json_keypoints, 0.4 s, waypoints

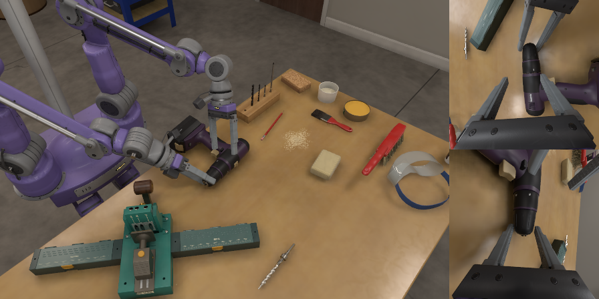R 387 172 33, 53 49 -70, 76 8 64, 45. L 377 264 99, 34 -32 -88, -94 -10 -33, 71. Camera 882 -198 847, -49 45 -74, 71 70 -5
{"right": {"points": [323.4, 114.1, 115.9, 362.0, 169.7, 11.6, 411.9, 175.1, 53.5]}, "left": {"points": [336.3, 302.6, 204.8, 334.9, 259.2, 84.1, 420.0, 268.7, 113.7]}}

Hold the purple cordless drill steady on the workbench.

{"right": {"points": [339.4, 94.7, 153.5, 371.0, 142.4, 41.4, 431.8, 148.7, 87.2]}, "left": {"points": [322.6, 369.6, 200.0, 321.7, 326.3, 79.3, 406.7, 336.6, 109.0]}}
